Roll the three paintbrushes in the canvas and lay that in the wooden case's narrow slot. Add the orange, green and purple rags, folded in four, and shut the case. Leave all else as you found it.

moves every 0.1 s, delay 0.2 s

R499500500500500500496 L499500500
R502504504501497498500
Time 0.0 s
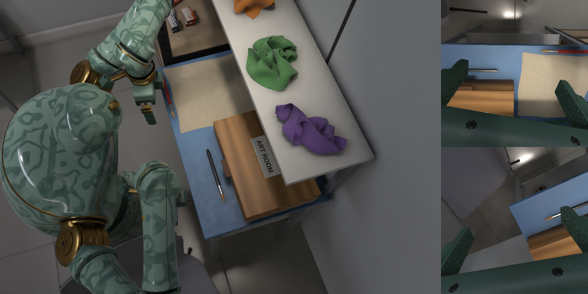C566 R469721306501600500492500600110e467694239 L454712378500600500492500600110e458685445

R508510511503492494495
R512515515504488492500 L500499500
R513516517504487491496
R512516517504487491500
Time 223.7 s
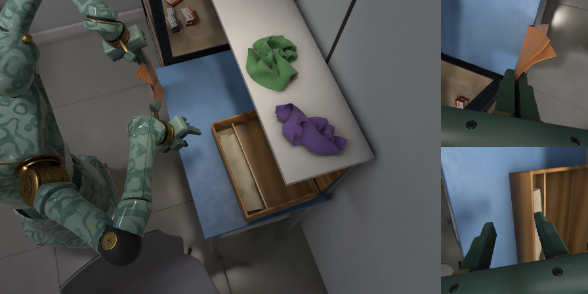C566 R479752370550582528572443539049e445703283 L442728423529595509409530473003e379680473

L504506501
L503503501
hold
hold
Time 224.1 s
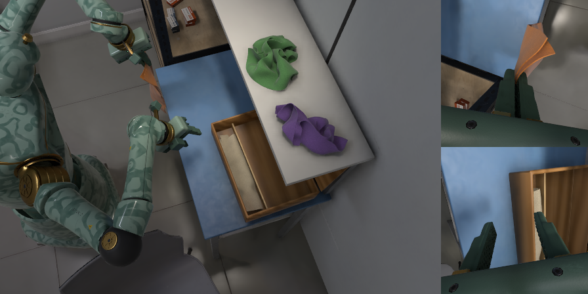C566 R479752370550582528572443539049e445703283 L445731424529595509409531472003e380681473

hold
hold
hold
hold
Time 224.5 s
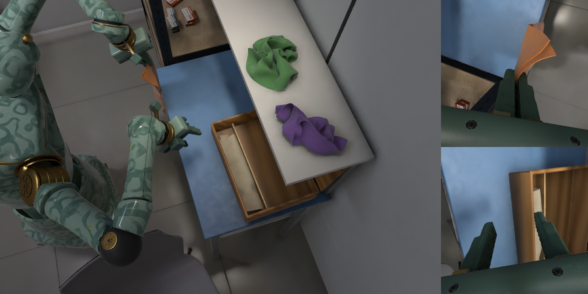C566 R479752370550582528572443539049e445703283 L445732424529595509409531472003e381682473

hold
hold
L499500500
hold
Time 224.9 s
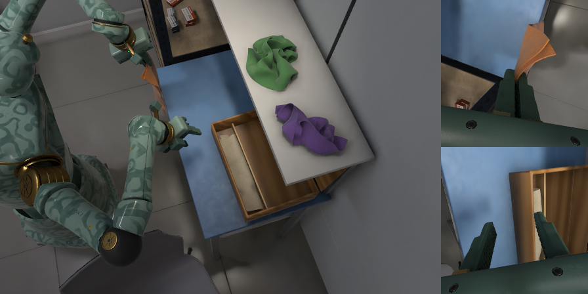C566 R479752370550582528572443539049e445703283 L445732424529595509409531472003e381682473

hold
hold
hold
hold
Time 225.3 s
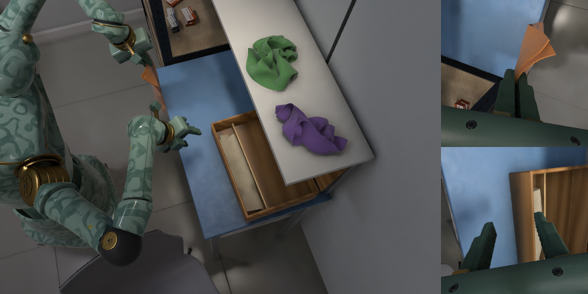C566 R479752370550582528572443539049e445703283 L445732424529595509409531472003e381682473

hold
L504501501500500499500
L510503503
L513504504501500498500
L513504504501500498500
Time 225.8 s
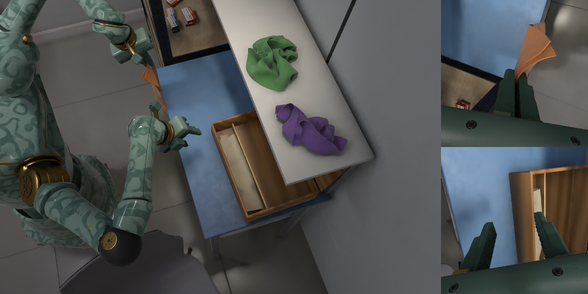C566 R479752370550582528572443539049e445703283 L446732424530595509409531472003e381682473

L512504504501500498500
L512505505500500498500
L512507504500500498500
L512510504501500498500
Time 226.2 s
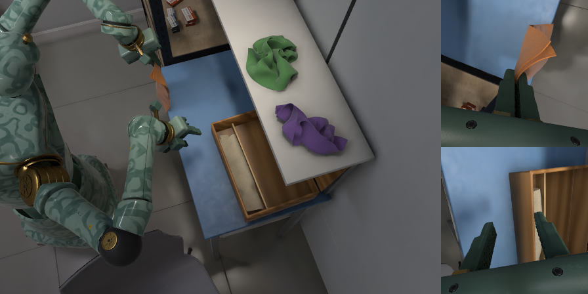C566 R479752370550582528572443539049e445703283 L452734426532594510410534473003e383684472

L512512504501500497500
L512513503
L511512504501500498500
L511512503501500497500
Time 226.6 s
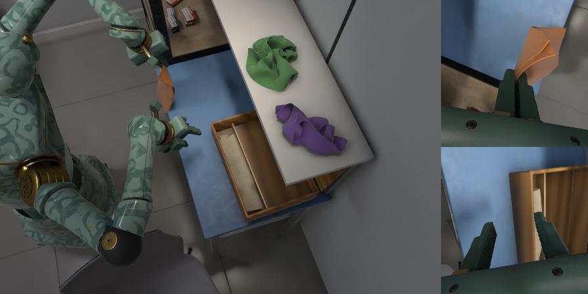C566 R479752370550582528572443539049e445703283 L457739428535593511411537473003e385687472

L511512503501500497500
L512512504500500497500
L512512504500500498500
L512512504501500498500
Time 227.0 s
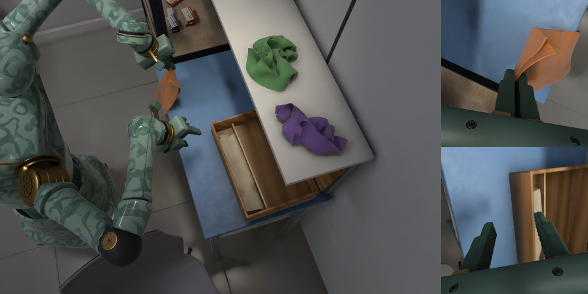C566 R479752370550582528572443539049e445703283 L462744429538592512412540473003e388690472

L511511503501500497500
L511512503501500497500
L511512504501500497500
L512512504
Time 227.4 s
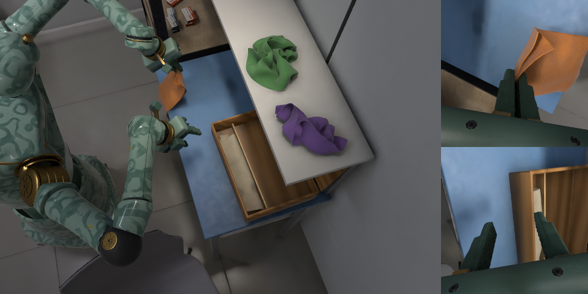C566 R479752370550582528572443539049e445703283 L467750431541590512414543473003e391694471

L512512504501500498500
L511511503501500497500
L506507502
hold
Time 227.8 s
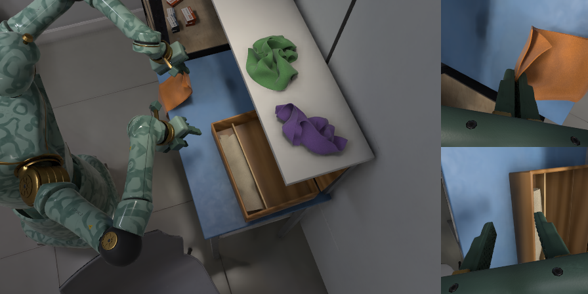C566 R479752370550582528572443539049e445703283 L473755433543589514415546474003e393698471

hold
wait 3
L503499501
L506500502500500499500
L508501502
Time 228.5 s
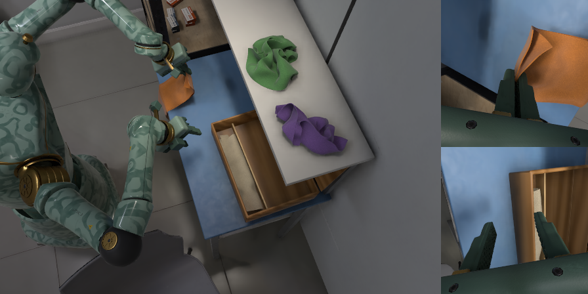C566 R479752370550582528572443539049e445703283 L474756433545588514416547474003e394699471

L507500502
L507500502501500498500
L507500503
L508500503
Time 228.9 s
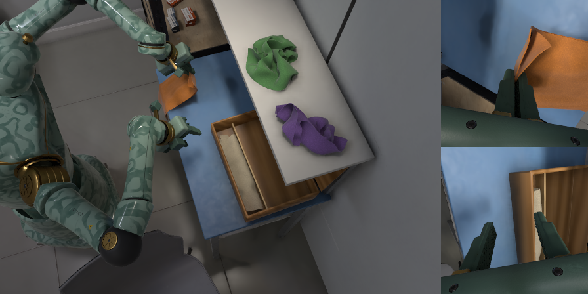C566 R479752370550582528572443539049e445703283 L477757434545588514416547474003e395700470

L508499502500501499500
L508500502
L506500502500500498500
L504500501
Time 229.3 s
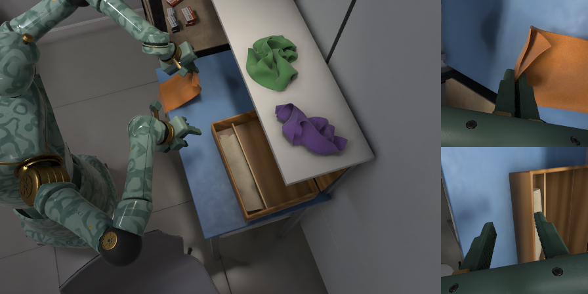C566 R479752370550582528572443539049e445703283 L480757435547587514417549474003e396701469

hold
hold
L499499500
hold
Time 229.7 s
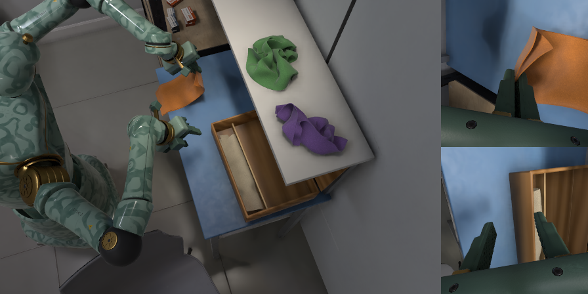C566 R479752370550582528572443539049e445703283 L482757435548586514417550474003e397702468

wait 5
L502499501
L505499501
L506499502
L504499501
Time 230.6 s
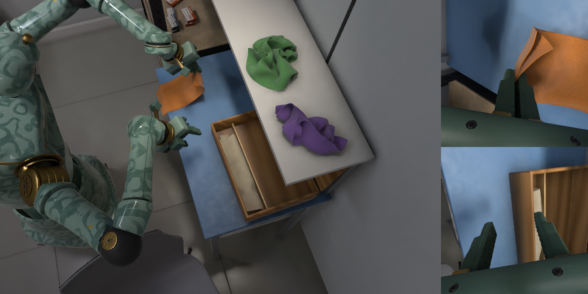C566 R479752370550582528572443539049e445703283 L483757436548586514417550474003e397702468

L497501499501500499500
L490503496501500498500
L487504496501500498500
L486504496500500498500
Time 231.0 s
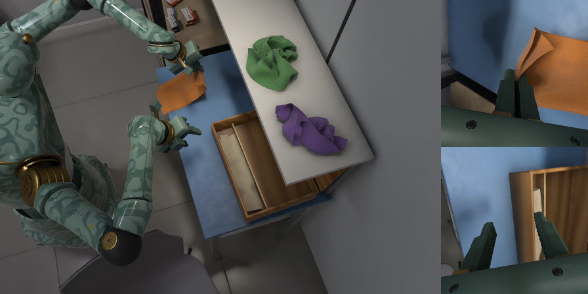C566 R479752370550582528572443539049e445703283 L484758436548586515418551475003e397703467

L485504495501500498500
L485504495501500498500
L486504495501500498500
L486505495500500498500
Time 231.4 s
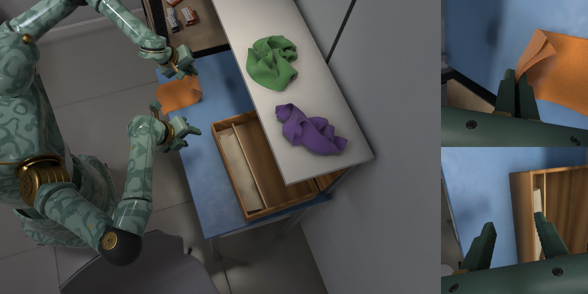C566 R479752370550582528572443539049e445703283 L478760434551584516419554475003e395702471

L484506495500500498500
L483507494501500497500
L483507494502500496500
L482507494501500497500
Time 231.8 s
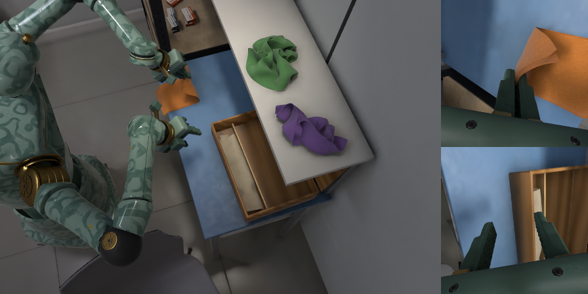C566 R479752370550582528572443539049e445703283 L472762432554583516421556476003e393701473

L482507494501500497500
L482507494501500497500
L483507494501500497500
L483507494501500497500
